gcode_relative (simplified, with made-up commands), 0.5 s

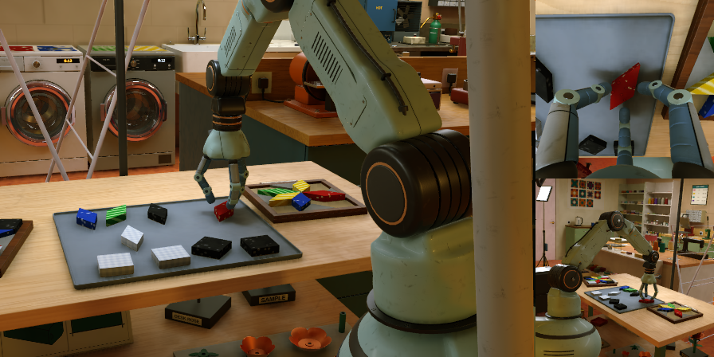R 299 -458 891, 0 1 -100, -100 1 0, 43, tips 0 -30 146, 26 15 146, -25 14 146. Base. Camera 82 788 1314, 10 -95 -29, -99 -11 4

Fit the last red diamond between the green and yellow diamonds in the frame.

G91 G1 X0.6 Y-0.1 Z-9.0 A0.0 B0.0 C0.0 S24.5
M100 (thumb) 0.0 11.2 0.0
M100 (index) -10.1 -5.0 0.1
M100 (middle) 10.4 -5.1 -0.1
